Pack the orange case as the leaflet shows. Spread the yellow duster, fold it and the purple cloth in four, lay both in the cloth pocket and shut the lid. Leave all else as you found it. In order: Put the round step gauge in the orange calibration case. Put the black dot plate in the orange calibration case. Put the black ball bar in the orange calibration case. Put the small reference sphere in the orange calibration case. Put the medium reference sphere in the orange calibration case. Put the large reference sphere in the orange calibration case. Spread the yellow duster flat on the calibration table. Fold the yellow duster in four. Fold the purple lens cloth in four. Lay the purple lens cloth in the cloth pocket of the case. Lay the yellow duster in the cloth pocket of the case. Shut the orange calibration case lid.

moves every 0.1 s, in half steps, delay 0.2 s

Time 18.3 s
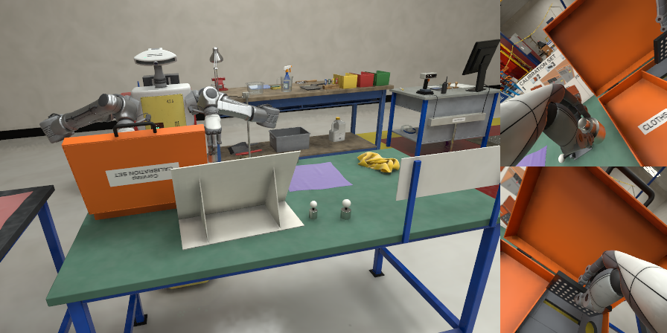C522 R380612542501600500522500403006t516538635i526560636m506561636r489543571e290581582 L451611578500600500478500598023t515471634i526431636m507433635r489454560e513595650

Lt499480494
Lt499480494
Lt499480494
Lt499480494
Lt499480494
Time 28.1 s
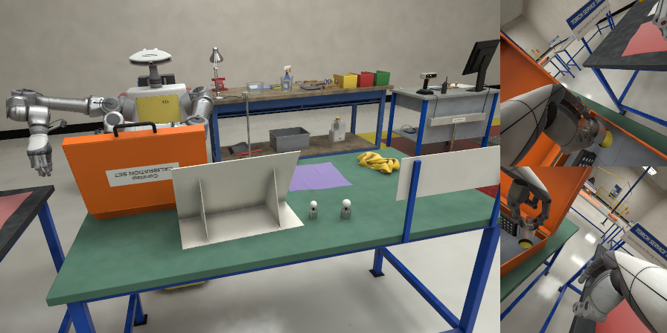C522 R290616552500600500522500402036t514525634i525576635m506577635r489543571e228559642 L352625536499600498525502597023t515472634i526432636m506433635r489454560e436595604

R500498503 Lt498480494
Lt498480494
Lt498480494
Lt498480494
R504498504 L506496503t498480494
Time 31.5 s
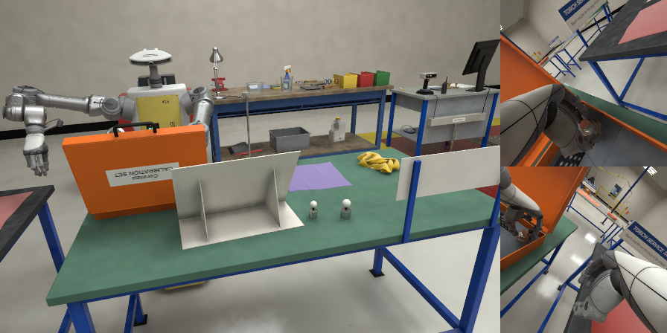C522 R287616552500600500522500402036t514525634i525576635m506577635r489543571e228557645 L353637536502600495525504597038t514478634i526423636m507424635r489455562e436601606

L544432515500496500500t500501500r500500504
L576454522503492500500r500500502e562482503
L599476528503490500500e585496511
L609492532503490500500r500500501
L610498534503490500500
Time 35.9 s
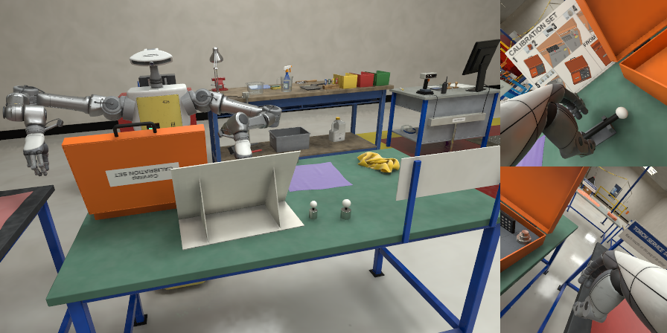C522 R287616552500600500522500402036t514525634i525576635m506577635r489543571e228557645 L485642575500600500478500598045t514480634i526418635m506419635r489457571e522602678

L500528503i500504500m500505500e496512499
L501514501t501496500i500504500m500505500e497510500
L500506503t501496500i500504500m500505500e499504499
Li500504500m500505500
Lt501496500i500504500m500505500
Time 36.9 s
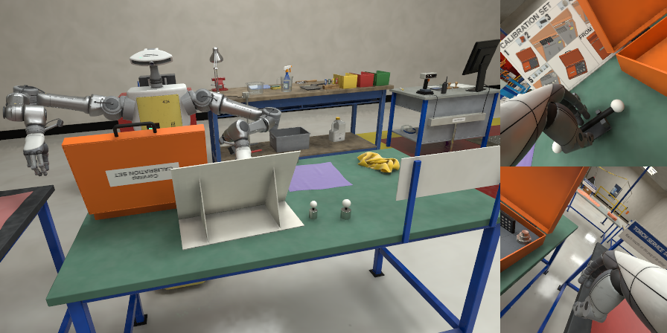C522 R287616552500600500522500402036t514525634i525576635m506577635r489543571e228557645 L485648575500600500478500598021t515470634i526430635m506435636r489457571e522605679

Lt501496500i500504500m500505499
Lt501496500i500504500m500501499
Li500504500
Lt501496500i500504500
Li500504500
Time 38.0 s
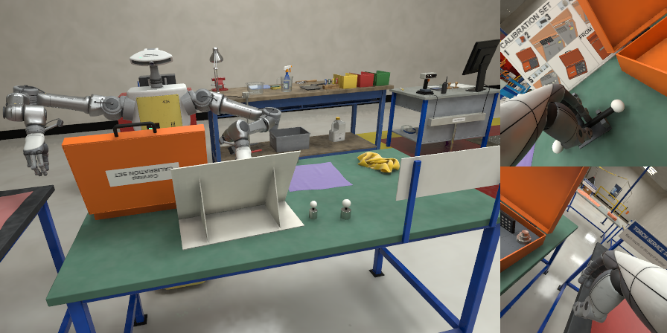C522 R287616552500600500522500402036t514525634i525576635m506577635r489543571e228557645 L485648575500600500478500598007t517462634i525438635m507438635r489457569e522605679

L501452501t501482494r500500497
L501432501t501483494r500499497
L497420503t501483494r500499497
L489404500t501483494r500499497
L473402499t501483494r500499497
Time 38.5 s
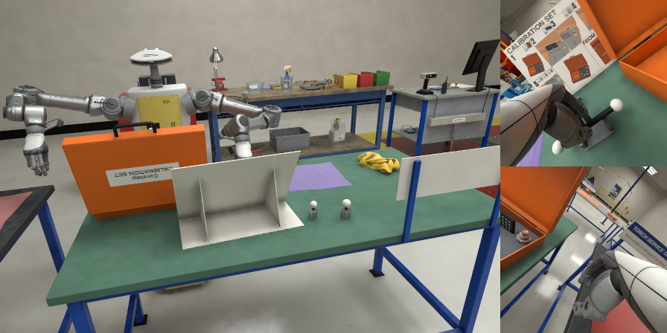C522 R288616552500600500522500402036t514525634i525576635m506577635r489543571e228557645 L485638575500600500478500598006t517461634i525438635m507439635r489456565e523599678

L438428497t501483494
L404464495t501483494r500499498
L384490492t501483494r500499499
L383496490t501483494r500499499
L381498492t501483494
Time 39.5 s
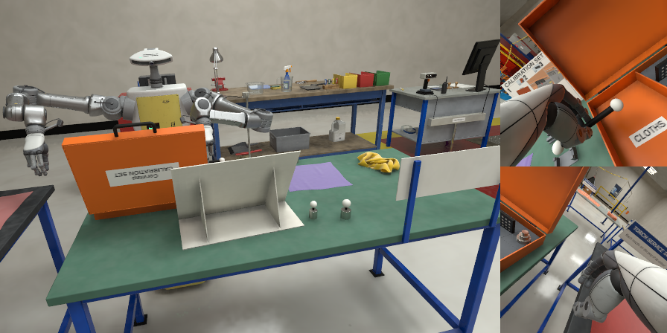C522 R287616552500600500522500402036t514525634i525576635m506577635r489543571e228557645 L440621571500600500478500598006t517461634i525438635m507439635r489454560e504600640

L384496492t500483494e433444422
L384496492t500483494e429436427
L385496493t500483494e421448432
L384496495t500483494e409452435
L383496493t500483494e408454442
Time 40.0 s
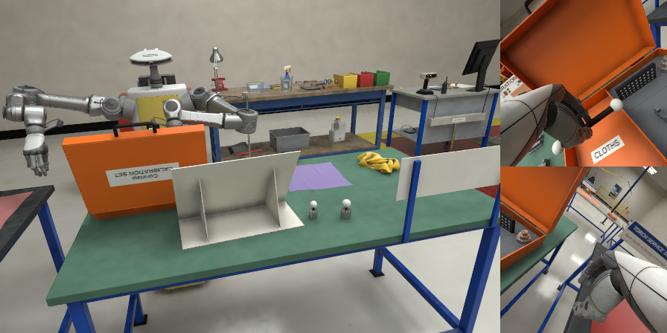C522 R287616552500600500522500402036t514525634i525576635m506577635r489543571e228557645 L410621568500600500478500598006t517461634i525438635m507439635r489454560e485589620

L384496492t500483494e399464448
L385496493t500483494e398458455
L387500495t500483494e395462461
L398520495t500483494
L418544495t500483494
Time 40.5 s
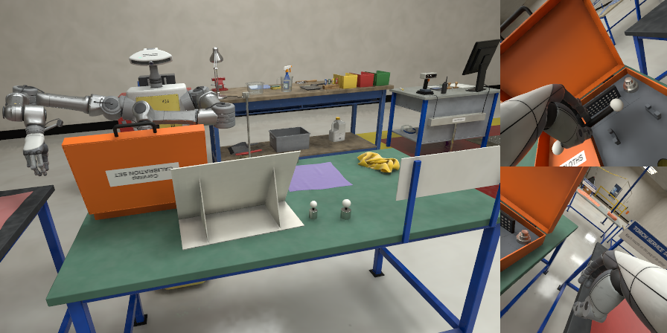C522 R287616552500600500522500402036t514525634i525576635m506577635r489543571e228557645 L380621565501600500478500598006t517461634i525438635m507439635r489454560e459578607

L452554497t499483494
L483550500t499483494
R503496503 L500530503t499483494
L503512503t499483494
Lt499483494
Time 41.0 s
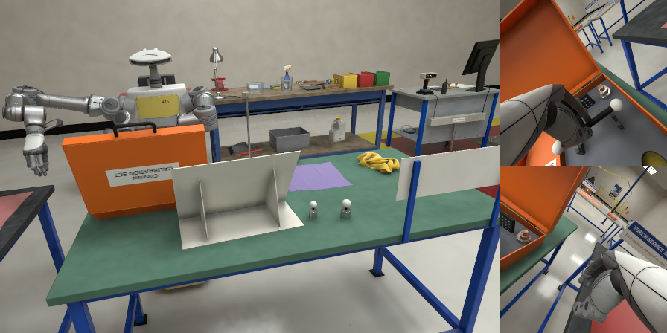C522 R287616552500600500522500402036t514525634i525576635m506577635r489543571e228557645 L365632564500600500478500598006t517461634i525438635m507439635r489454560e448584604

Lt499483494
Lt499483494
L503506503499506504500t499483494
L501516504497510508500t499483494
L501526504499508507500t499483494
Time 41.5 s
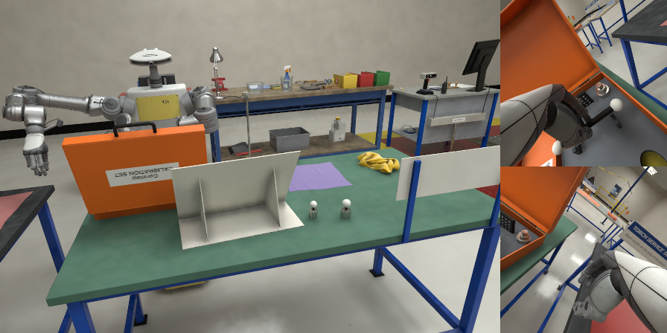C522 R287616552500600500522500402036t514525634i525576635m506577635r489543571e228557645 L365633564500600500478500598006t517461634i525438635m507439635r489454560e449585604

L501528504t499483494
L500528503t499483494e499514501
L501524501t498483494e499512501
L501512501t498484494e497504500
Lt498484494
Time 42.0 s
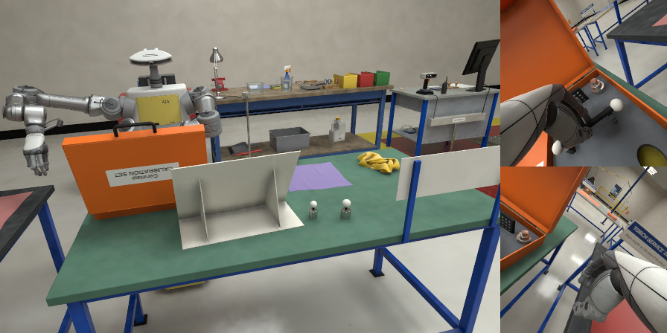C522 R287616552500600500522500402036t514525634i525576635m506577635r489543571e228557645 L364640564496600499483500599006t517461634i525438635m507439635r489454560e451590605

Lt498484494
Lt498484494
L501498504t498488496i499507498m500507497
Lt499496499i500502499m500502499
L503496503t500501500i500500499m500499500
Li500499500
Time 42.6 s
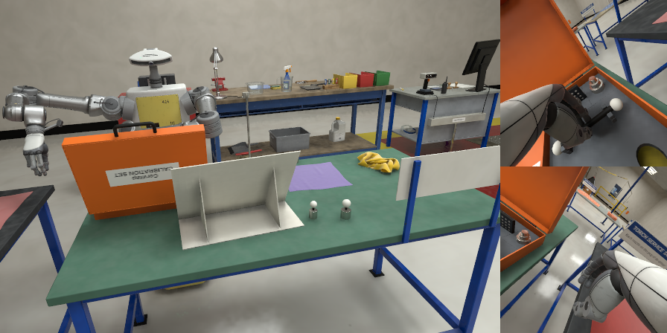C522 R287616552500600500522500402036t514525634i525576635m506577635r489543571e228556645 L365641564496600499483500599007t517461634i525437636m507438635r489454560e451590605

Lt500501500
Lt500501500i500499500m500499500
L500494503t500503500i500498500m500497500
L500476503t499507500i500493500m500492500r500501503
L500452503t498510500i500490500m500490500r500501506
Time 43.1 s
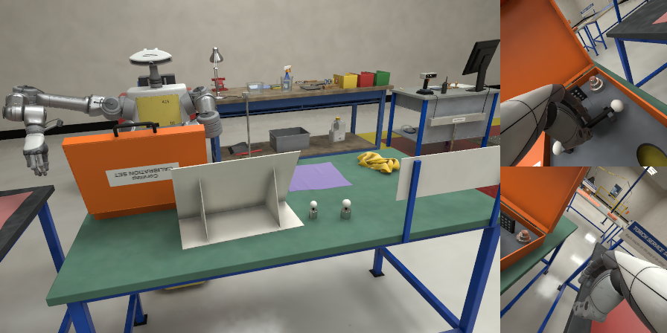C522 R287616552500600500522500402036t514525634i525576635m506577635r489543571e228557645 L365641564496600499483500599012t516464634i525435635m507436635r489454560e451590605

L501428501t498512500i500489500m500488500r500501506
L507416504t498512500i500489500m500489500r500501506
L538424513500496500500t498511500i500489500m500489500r500501505e530458504
L574446520500490500500t498511500i500489500m500489500r500501504e558466513
L600468527500486500500t499507500
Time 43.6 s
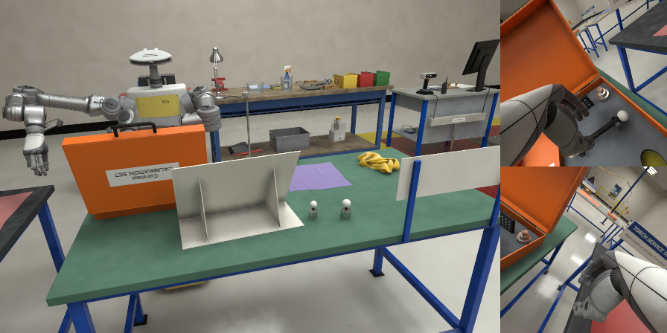C522 R287616552500600500522500402036t514525634i525576635m506577635r489543571e228556645 L367625565496600499482500598045t514480634i525419636m507419636r489456569e453581605

L612484529501484499500e585490528
Re500504494 L616492531501482499500e592466538
L615496532501482499500e592462544
L615496532501484499500e593476551
L616494531504484499500
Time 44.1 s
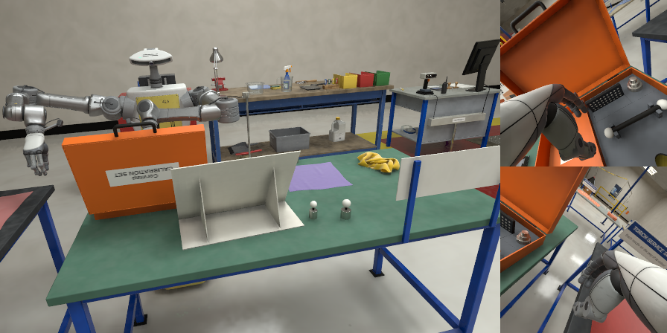C522 R287616552500600500522500402036t514525634i525576635m506577635r489543571e228557645 L391620571496600498470501595059t512487634i525412636m507411636r489456571e471576611

L616494531504484499500
L616494531501482499500
L616494531501482499500
L616494531501484499500e577488579
L615496532501484499500e570482583
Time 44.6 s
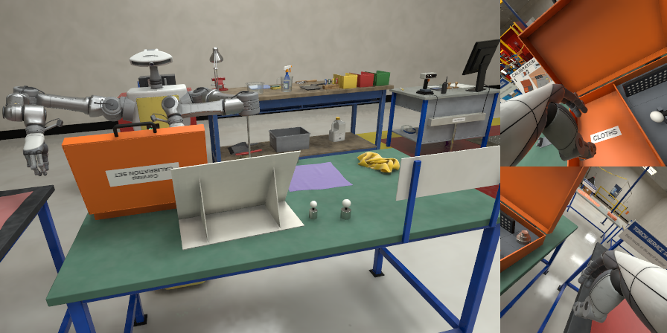C522 R287616552500600500522500402036t514525634i525576635m506577635r489543571e228557645 L423619579496600498455500589059t512487634i525412636m507411636r489456571e499573631

L615494532501484499500e568482590
L615496529501484499500e564486595
L615494529501482499500e553480595
L613492531501482499500
L615494532501484499500e541488600
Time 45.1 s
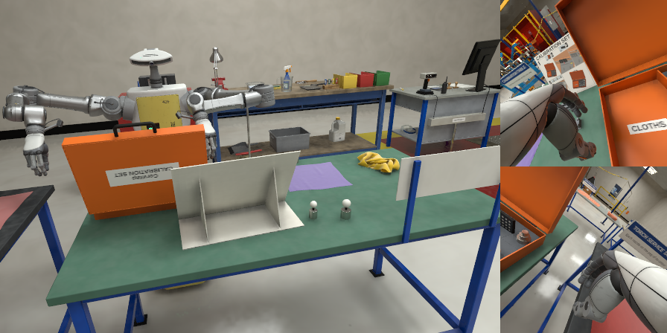C522 R287616552500600500522500402036t514525634i525576635m506577635r489543571e228557645 L449618586497600498445500583059t512487634i525412636m507411636r489456571e513569650

L613494531501484499500e537492599
L613494531501484499500e529482599
L613492531500484497500
L613494531500484497500
L613492531499482499500
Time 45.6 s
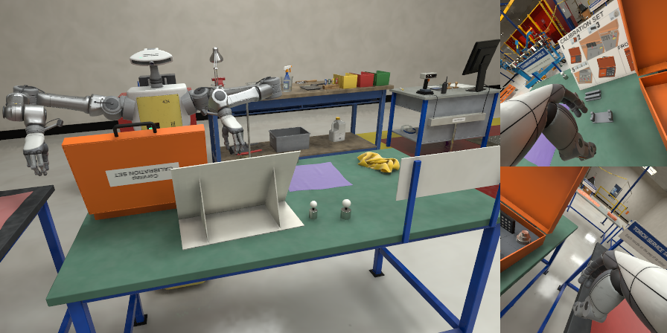C522 R287616552500600500522500402036t514525634i525576635m506577635r489543571e228557645 L481616594498600499432499573059t512487634i525412636m507411636r489456571e524563681

L613492531500482500500
L613492531500484500500
L613494531501484499500
L613494531500484497500
L613494531500482497500
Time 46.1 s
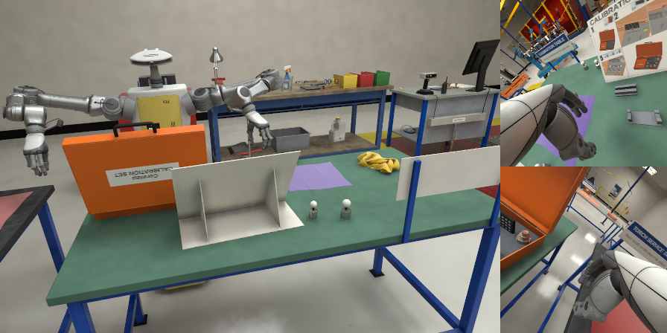C522 R287616552500600500522500402036t514525634i525576635m506577635r489543571e228557645 L509615602498600500422499563059t512487634i525412636m507411636r489456571e525556702

L613492531499482499500
L613492531499484499500
L613492531500484497500
L610494531500484497500
L608494531501484499500
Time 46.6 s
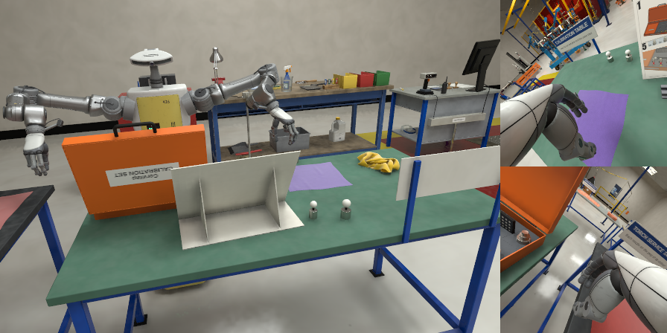C522 R287616552500600500522500402036t514525634i525576635m506577635r489543571e228557645 L539613609499600500414499551059t512487634i525412636m507411636r489456571e522551713

L602494528501484499500
L582492522500486497500
L558494515
L530496510499496499500
hold
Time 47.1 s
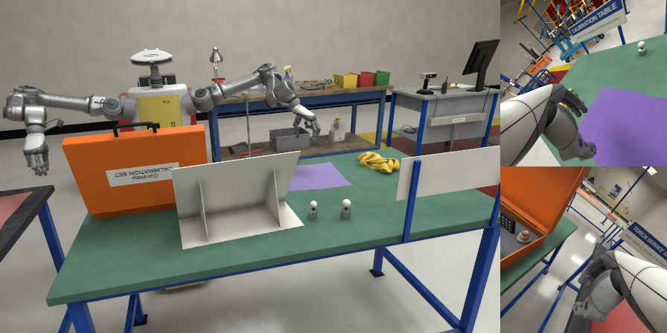C522 R288616552500600500522500402036t514525634i525576635m506577635r489543571e228557645 L560612615499600500409499541059t512487634i525412636m507411636r489456571e522551714

hold
hold
hold
hold
hold
L497498500
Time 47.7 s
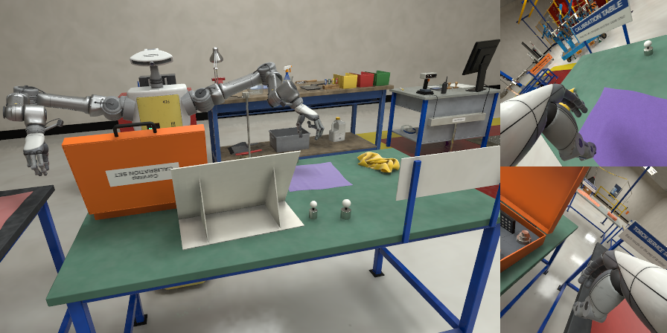C522 R288616552500600500522500402036t514525634i525576635m506577635r489543571e228557645 L563612616500600500408500540059t512487634i525412636m507411636r489456571e522551715

hold
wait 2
B496499500
B484498500
L499498504 B468496500
B454494500
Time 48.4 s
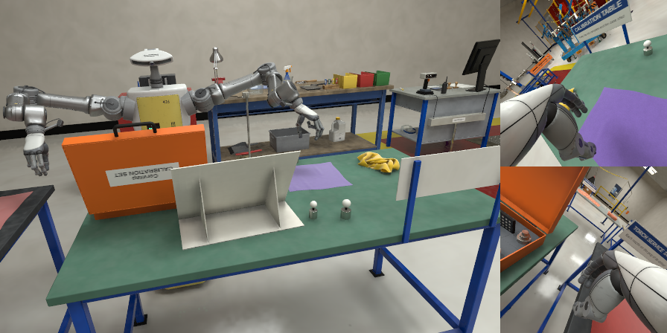C522 R287616553500600500522500402036t514525634i525576635m506577635r489543571e227557645 L562613616499600500408499540059t512487634i525412636m507411636r489456571e522551715

B448492499
B449493499
B458494500
B473496500
L504504493
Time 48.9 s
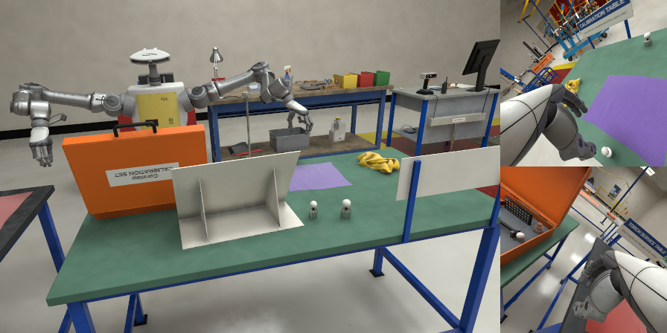C522 R278615578500600500522500402036t514525634i525576635m506577635r489543571e219557669 L553612641500600499408500540059t512487634i525412636m507411636r489456571e513551739

hold
hold
hold
hold
hold
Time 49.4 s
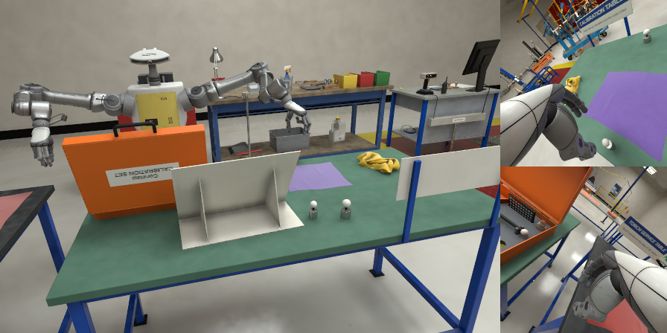C522 R277616579500600500522500402036t514525634i525576635m506577635r489543571e217557672 L553613642499600500408499540059t512487634i525412636m507411636r489456571e512551741

hold
hold
hold
hold
L499518504
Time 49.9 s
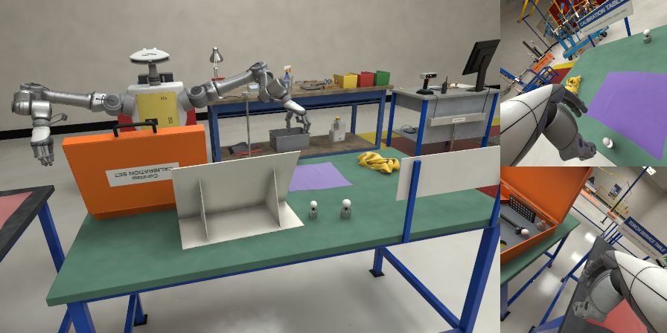C522 R277616579500600500522500402036t514525634i525576635m506577635r489543571e217557672 L553612642500600500408500540059t512487634i525412636m507411636r489456571e512551741

L499542507
L499568507
L500578508
L500570508
L499550507
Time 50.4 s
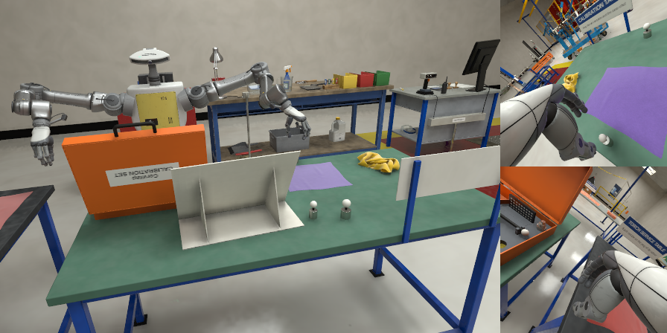C522 R277616579500600500522500402036t514525634i525576635m506577635r489543571e217557672 L553624643500600500408500540059t512487634i525412636m507411636r489456571e513553740

L499524504
L499508504
hold
hold
hold
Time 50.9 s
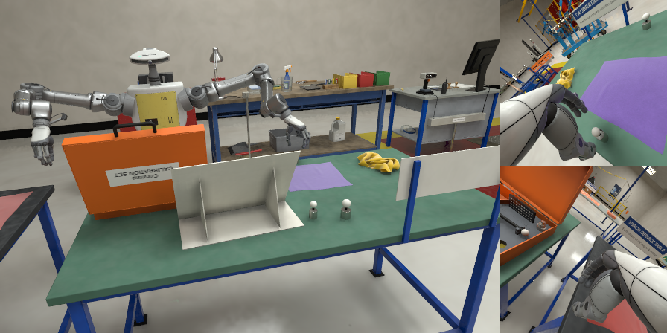C522 R277616579500600500522500402036t514525634i525576635m506577635r489543571e217557672 L553632644500600500408500540059t512487634i525412636m507411636r489456571e513555740

hold
hold
L500496503
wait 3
L500514500501498499500t501495500i500503500m500504500
L500528500t501494500i500505500m500505500
L500536500m500505500
L500536500t501496500i500505500m500505500
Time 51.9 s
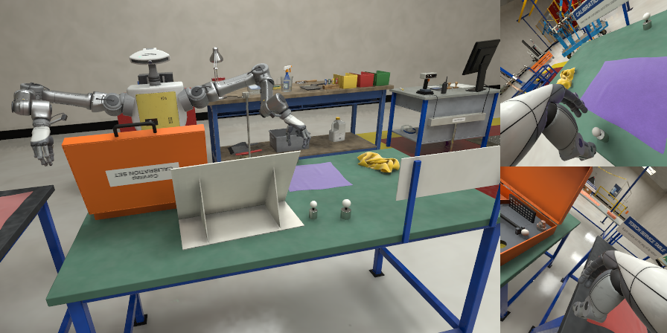C522 R277616580500600500522500402036t514525634i525576635m506577635r489543571e217557672 L553633644500600500408500539055t513485634i525413636m507413636r489456571e514556739

L499534501t501496500i500505500m500505500
L500528503499500499500i500506500m500505500
L500516503t501497500i500506500m500505500
Lt500497500i500506500m500505500
Lt501497500i500506500m500505500
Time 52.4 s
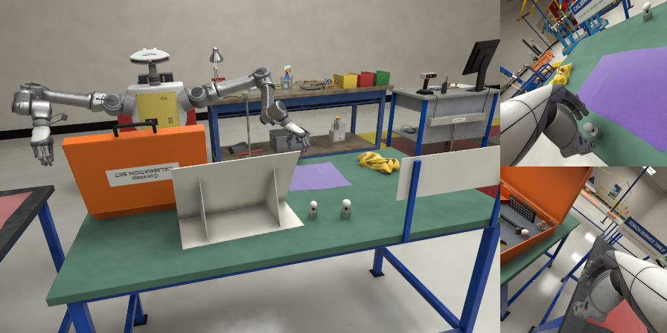C522 R277616579500600500522500402036t514525634i525576635m506577635r489543571e217557672 L553642644501600500408500539040t514478634i525422636m507421636r489456571e515559737

Lt501497501i500506500m500506500
Lt501496501i500506500m500506500
Lt501496500i500506500m500506500
Lt501494500i500506500m500506500
Lt501494500i500506500m500506500
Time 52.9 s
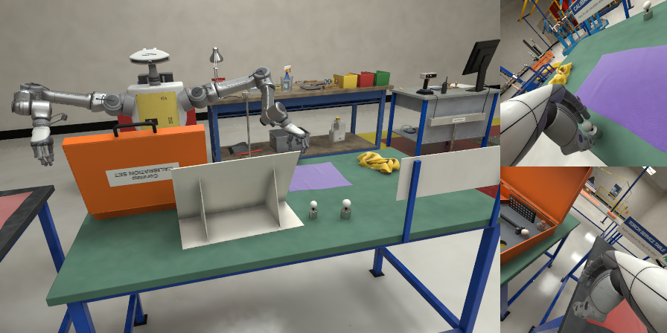C522 R277616580500600500522500402036t514525634i525576635m506577635r489543571e217557672 L553642644501600500408500539026t515473635i525431636m507430636r489456571e515559737

Lt501495500i500506500m500506500
Lt501495500i500506500m500506500
Lt500499499i500501499m500506499
Lm500506500
Lt501493499i499506499m500502499
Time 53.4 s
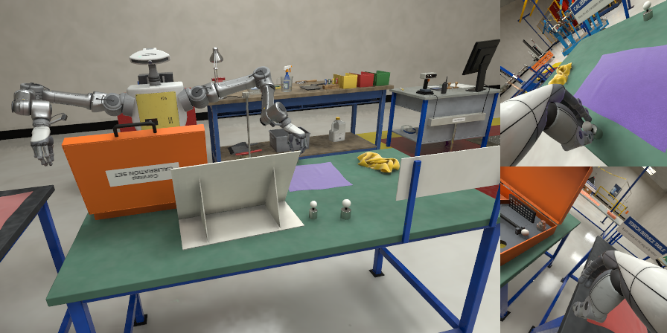C522 R277616579500600500522500402036t514525634i525576635m506577635r489543571e217557672 L553642644501600500408500539013t515468635i526438637m507439636r489456571e515559737

Lt502486497i499509498m500503498r500500498
L499494501t502483496i498510497m499504497r500500497
L499476501t501485496m499505497r500500497
L499454501t501485496i498510497m499505497r500500497
L499434501t501485496r500500497
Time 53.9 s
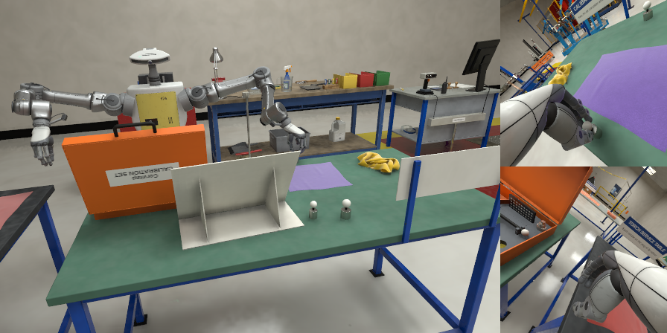C522 R277616579500600500522500402036t514525634i525576635m506577635r489543571e217557672 L553642644501600500408500539010t516466634i526439636m507441635r489456569e514558737

L499422501t501484495i497512496m500505498r500500497
L492406500500502500500t501483495i496513495m500505498r500499497
L479402496500504500500t502482494i496514495m500506498r500499497
L445424485500510500500t501482494r500499497
L414458473500518500500t501481494m500505498r500499497
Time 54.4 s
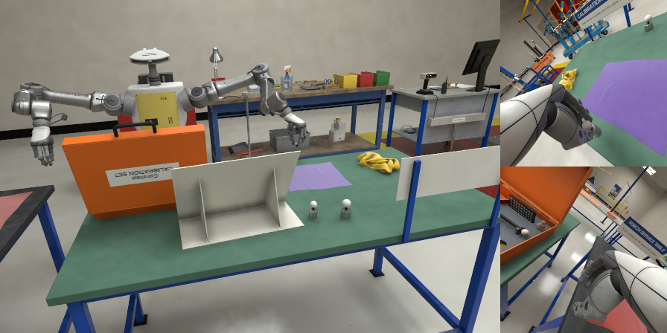C522 R277616579500600500522500402036t514525634i525576635m506577635r489543571e217557672 L552623644501600500408501540008t516465634i526439637m506443635r489455564e512552741

L395484469501522501500t501482494
L390496466501522501500t501482494r500499499
L390500466501522501500t501482494
L390500466500524500500t501482494
L390500466500524500500t501482494
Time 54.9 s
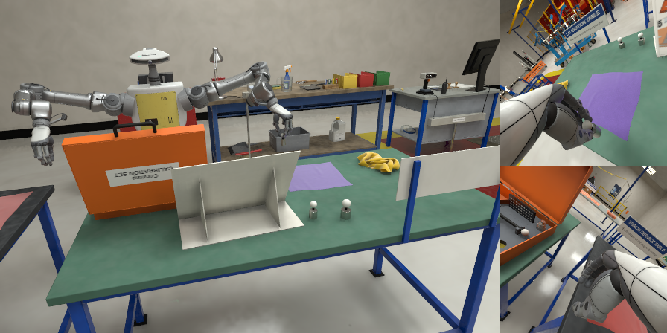C522 R277616579500600500522500402036t514525634i525576635m506577635r489543571e217557672 L529616636501600500416501554008t516465634i526438637m506443635r489454561e513552739

L390498466500524503500t501482494e508518455
L390498466500522503500t501482494
L390498466499522501500t501482494
L391500468500522500500t501482494
L391500468501524501500t501482494
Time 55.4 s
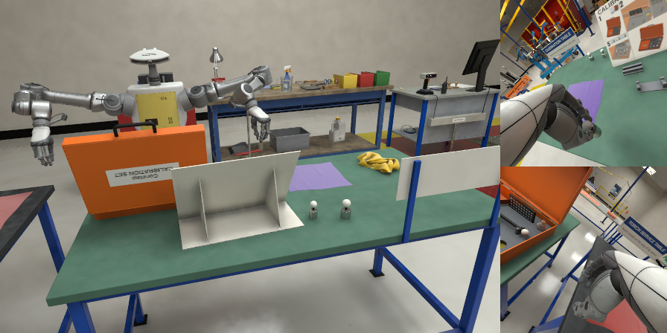C522 R277616579500600500522500402036t514525634i525576635m506577635r489543571e217557672 L501616627501600500428501570008t516465634i526438637m506443635r489454560e515558728

L391498468501524501500t501482494i497515494
L391498468501522501500t501482494m500504498
L391498468499522501500t501482494
L391500468499522501500t501482494e484530408
L391498468500524500500t501482494e479524405
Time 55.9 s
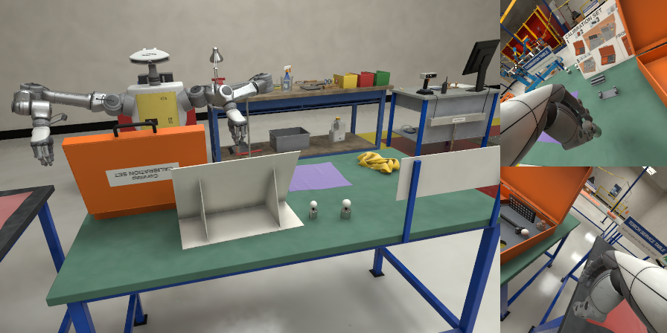C522 R277616579500600500522500402036t514525634i525576635m506577635r489543571e217557672 L474616618501600501444500583008t516465634i528439636m506443635r489454560e515566708

L391498468501524501500t501482494e470520403
L391498468501524501500t501482494
L391500468499522501500t501482494
L391498468499522501500t501482494
L392498469499522501500t501482494
